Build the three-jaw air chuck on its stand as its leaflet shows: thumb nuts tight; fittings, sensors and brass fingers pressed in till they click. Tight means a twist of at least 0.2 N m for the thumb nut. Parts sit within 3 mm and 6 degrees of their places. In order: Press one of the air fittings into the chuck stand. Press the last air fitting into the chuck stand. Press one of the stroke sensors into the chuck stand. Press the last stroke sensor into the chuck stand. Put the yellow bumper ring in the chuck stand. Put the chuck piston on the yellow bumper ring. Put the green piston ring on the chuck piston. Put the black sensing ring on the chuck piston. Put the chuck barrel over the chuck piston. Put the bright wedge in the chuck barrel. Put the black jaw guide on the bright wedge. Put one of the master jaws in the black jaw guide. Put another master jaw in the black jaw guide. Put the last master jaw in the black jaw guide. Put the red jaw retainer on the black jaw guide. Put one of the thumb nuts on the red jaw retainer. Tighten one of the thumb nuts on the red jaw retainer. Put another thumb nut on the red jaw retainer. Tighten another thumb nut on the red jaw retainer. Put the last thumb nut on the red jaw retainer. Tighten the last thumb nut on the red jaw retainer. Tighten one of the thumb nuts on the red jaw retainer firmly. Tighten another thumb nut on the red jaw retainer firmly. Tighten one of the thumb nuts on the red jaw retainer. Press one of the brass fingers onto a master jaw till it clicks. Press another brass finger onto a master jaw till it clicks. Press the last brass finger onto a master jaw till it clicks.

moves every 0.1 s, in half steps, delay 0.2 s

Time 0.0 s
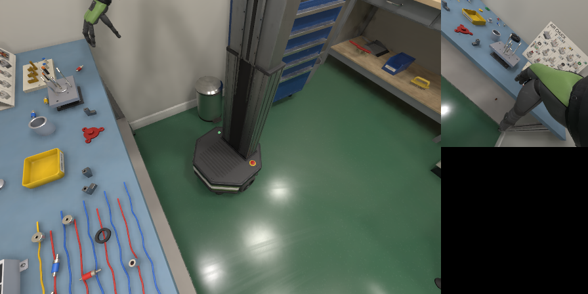C556 R377606468500600500424500435096t515488623i521606624m504606625r487607622e426501517

hold
Rm500498500
Ri498500500m500481499r500489501
Ri496500500m500456485r500458494
Ri495500500m502444462r502436467
Rm502457456r503448447
Ri498500500m502481467r502476456
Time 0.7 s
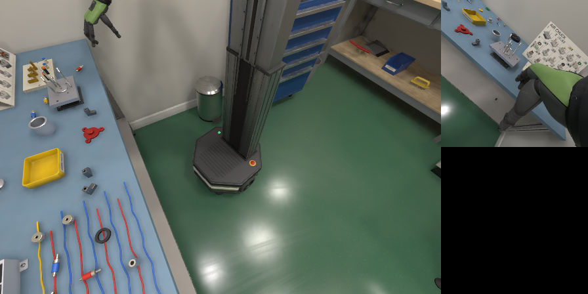C556 R377606468500600500424500435081t515488623i518606624m504563611r488565615e426501517

Rr501496478
Rm500499493r500499493
Rm500500496r500500495
B500500496
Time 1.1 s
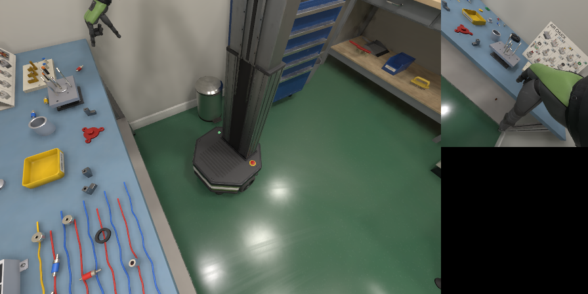C556 R377606468500600500424500435072t515488623i516605624m506544577r490540570e426501517

B500500486
B500500472
R502500502 B500500457
B500500445
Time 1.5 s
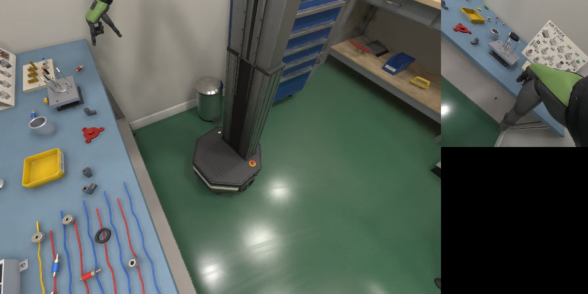C556 R378606471500600500423500437072t515488623i516605624m506544575r490540567e427501518

R501500504 B500500436
B500500430
R502500500 B500500426
B500500424
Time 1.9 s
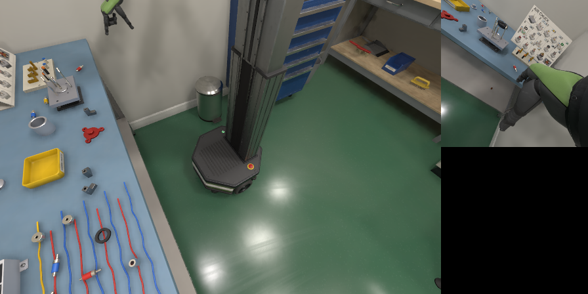C556 R388607499500600500412500453072t515488623i516605624m506544575r490540567e446501536

B500500425
B500500430
B500500437
B500500447
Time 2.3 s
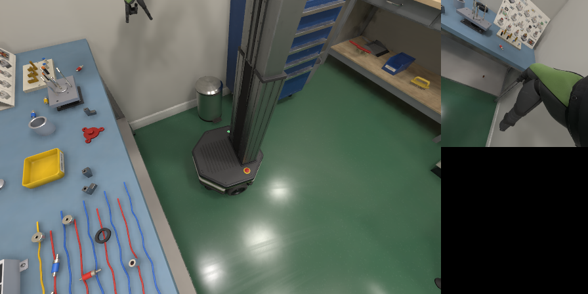C556 R406607526500600500404500473072t515488623i516605624m506544575r490540567e471501550

B500500459
R498498498 B500500472
B500500486
R496498497 B505500496
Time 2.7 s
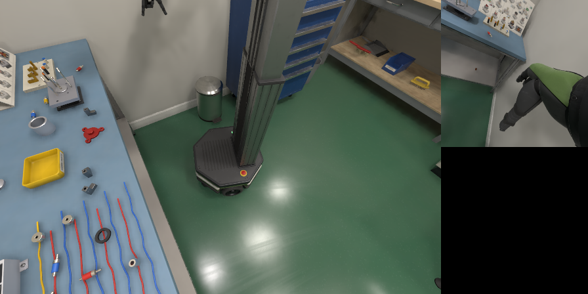C556 R419607541500600500401500486072t515488623i516605624m506544575r490540567e486501555

B515500501
R496500497 B529500501
B542500501
B553500500
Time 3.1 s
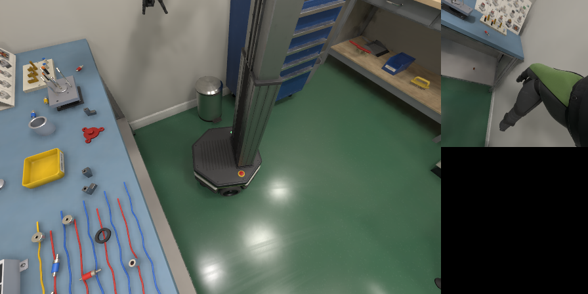C556 R416606541500600500401500486072t515488623i516605624m506544575r490540567e485501555

B559500500
B563500500
B562500500
B558500500
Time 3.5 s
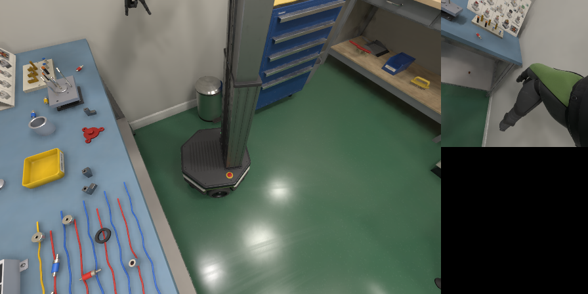C556 R392606537500600500401500486072t515488623i516605624m506544575r490540567e464501552

B550500500
B540500500
B527500500
B513500500
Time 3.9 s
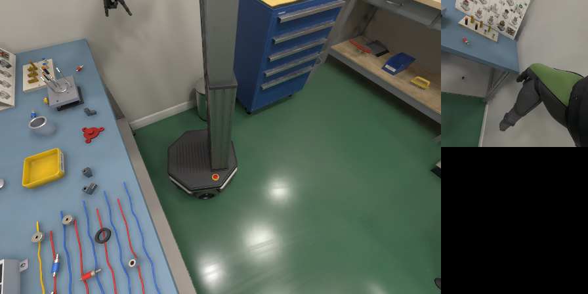C556 R367607534501600500401501486072t515488623i516605624m506544575r490540567e435501549

B503500507
B499500521
R502498498 B499500538
B499500553
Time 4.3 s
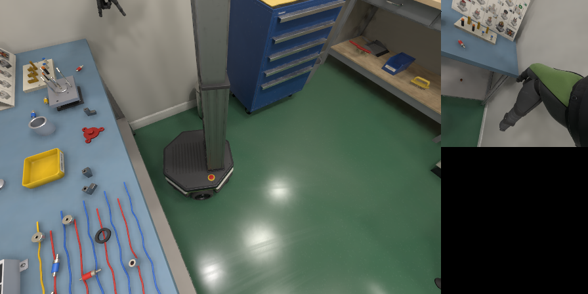C556 R363606532500600500401500485072t515488623i516605624m506544575r490540567e431501548

R493500495 B500500564
B500500569
B500500569
B500500563
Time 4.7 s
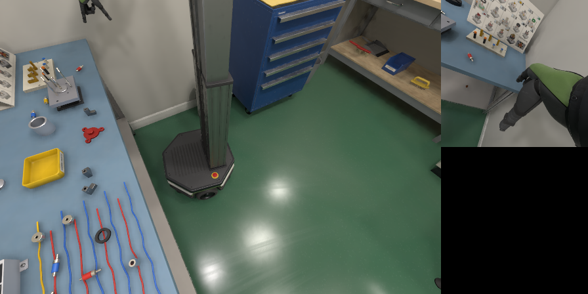C556 R347606514500600500405500469072t515488623i516605624m506544575r490540567e415501542

B500500553
B500500540
B500500523
R502500502
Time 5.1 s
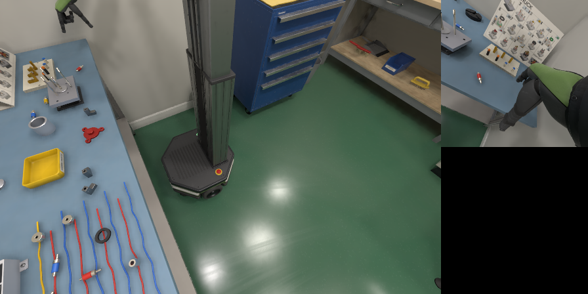C556 R333606489500600500412500452072t515488623i516605624m506544575r490540567e391501528

R501500504
hold
R500500500
hold
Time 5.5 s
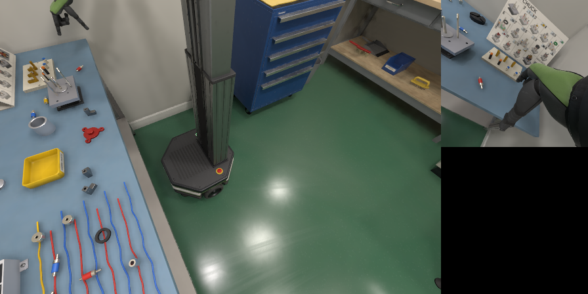C556 R332606488500600500413500451072t515488623i516605624m506544575r490540567e389501527

hold
hold
hold
R484496510501504506500t500507501i499493501
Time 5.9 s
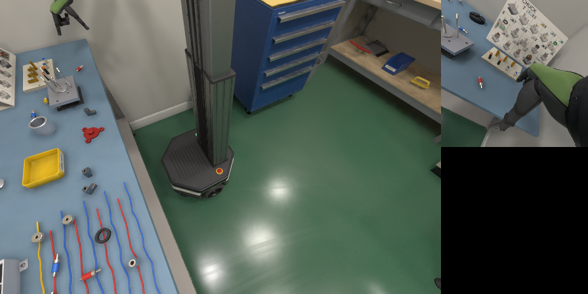C556 R332606488500600500413500451072t515488623i516605624m506544575r490540567e390501527

R467492519504510513500t500512501i499489501
R453488529505514517500t500512501i500488501
R444484538505518521500t500513500i500487500
R439484543507522523500t500513500i500487500
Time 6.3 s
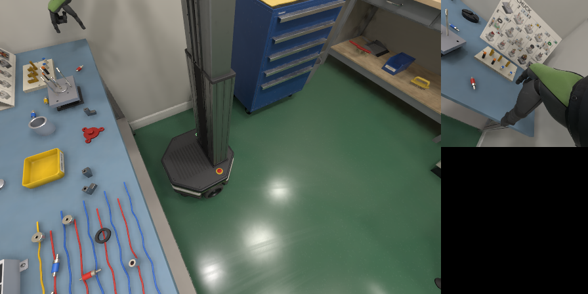C556 R327605491494600502411496455059t515496624i515596625m506544575r490540567e391502527

R440486545507524523500t500513500i500487500
R445490544507526523500t500513500i500487500
R449492545507528521500t500511500i500488500
R453498541505530517500t500510500i500489500
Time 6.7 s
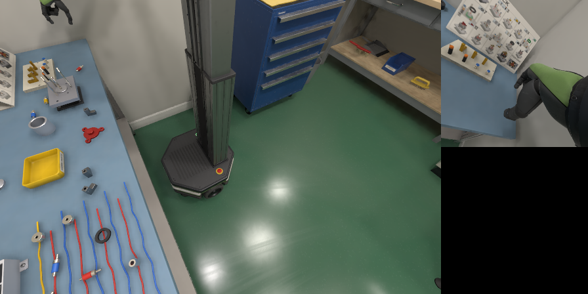C556 R314602501479597508407482469036t515511624i515581625m506544575r490540567e396510528

R456504538504530515500t500508500i500495500
R459512532504532513500t500502500i500496500
R462518524503534509500t500503500
R464528509499534504500i500496499r500500499
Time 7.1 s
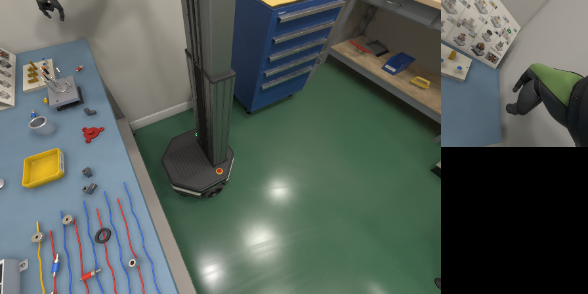C556 R303602511470594519405471492019t515523624i515570625m506544575r490540567e402527525

R467536491496534499500t501512497i501488497m500500497r500500497
R469544467495532493500t500503499i500497499m500500499r500500499
R470546445492528489500t501510498i501491498m500500498r500500498
R475544425488522486500t499495502i499506502m500500502r500500502
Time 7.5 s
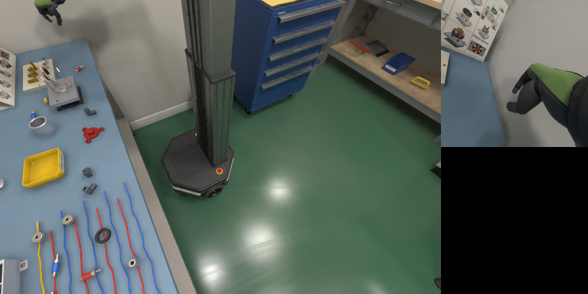C556 R298609511474594523405471514009t516529623i516563624m506544573r490540565e401541516

R479538416488516484500
R481530410488510484500
R485522411490506484500
R489514415490504486500
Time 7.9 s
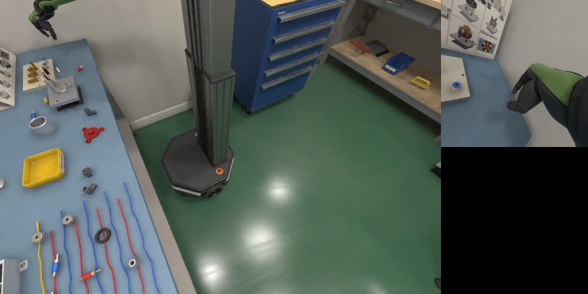C556 R293619492489598517406484530014t515526625i515567625m506544574r490540566e391556492

R490510422492502489500i500501500
R490506432494500489500
R493504442493498491500
R495502453495498493500
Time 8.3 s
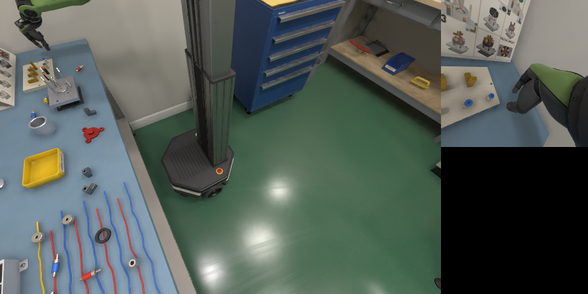C556 R291621477498599511406495532015t515526625i515567625m506544575r490540566e387559482

R497500465497498495500
R497500479
hold
R500500500
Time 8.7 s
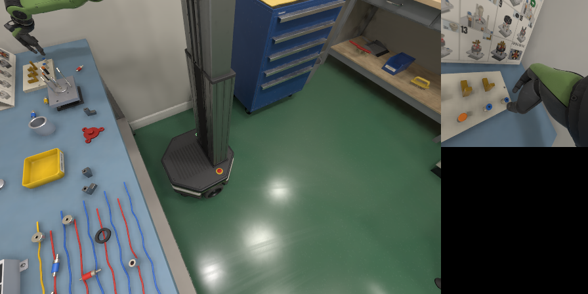C556 R290622468503600508405500531015t515525625i515568625m506544575r490540566e383559474

hold
hold
R501512504500498500500
R499526506
R499536506500496500500
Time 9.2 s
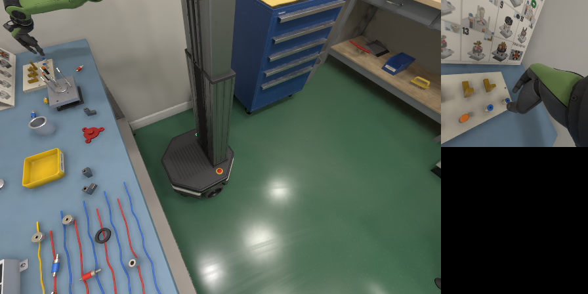C556 R290622468503600508405500531015t515525625i515568625m506544575r490540566e383559474

R499536504500494500500
R500532502500494500500
R500524500500494502500
hold
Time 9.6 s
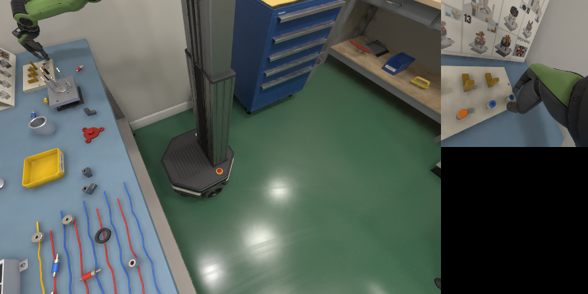C556 R290629469503600508404500528015t515525625i515568625m506544575r490540566e382559472

R502504500
hold
hold
hold
Rt500507500i500495500
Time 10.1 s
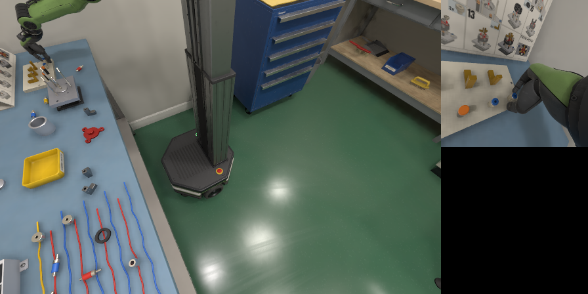C556 R290632469502600508403500526015t515525625i515568625m506544575r490540566e382559471

hold
Rt500507500i500495500
Rt500506500i500495500
Rt500506500i500495500
Rt500506500i500495500
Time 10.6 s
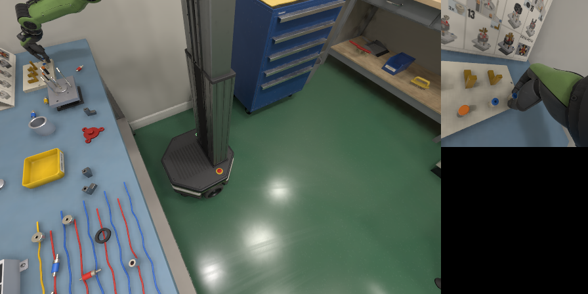C556 R290632469502600508403500526006t515532625i515563626m506544575r490540566e382559471

Rt500502499i500498499
Rt501508497i501492497m500500499r500500499
Rt502515494i503486495m500500497r500500497
Rt502519493i503483494
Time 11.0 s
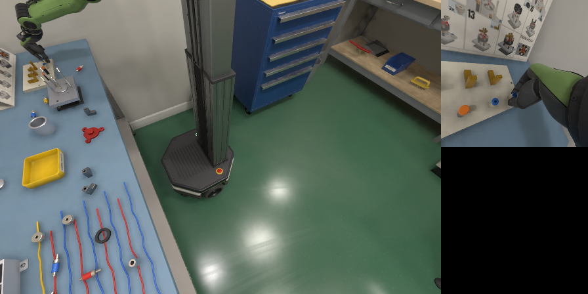C556 R290632469502600508403500526002t515535625i515560626m506544575r490540566e382559471

Rm500500497r500500497
Rt502517494m500500497r500500497
Rm500500497
Rm500500497r500500497
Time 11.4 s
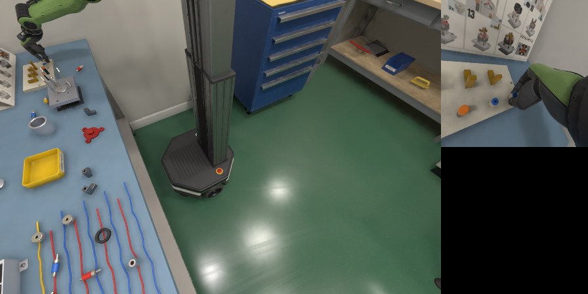C556 R290632469502600508403500526000t515537624i516559625m506544571r490541563e382559471

hold
R500488500500502500500m500500497r500501497
R500468500500506500500
R502450486
R510440461500498498500m500500497r500501498
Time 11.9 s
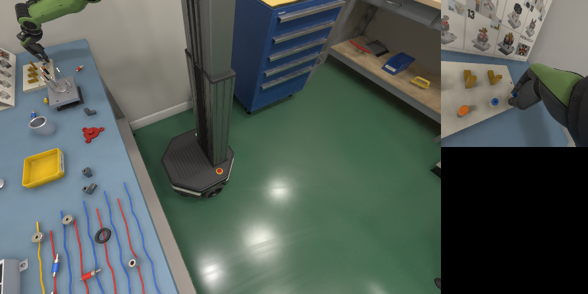C556 R290630469502600508404500527000t515536624i516559625m506544567r490541559e382559472

R521438441502490498500
R531440428502484498500
R540444423502482498500t503517494m500501498r500501499
R546448424500480498500
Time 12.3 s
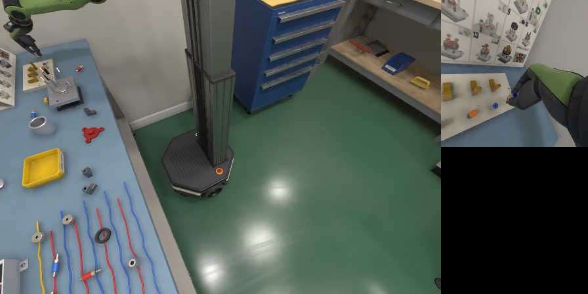C556 R292619462502600509403500525000t515536624i516559625m506544564r490542557e385561473

R554462423500476498500
R562480423500472498500
R568498424500468498500
R570516426498468500500
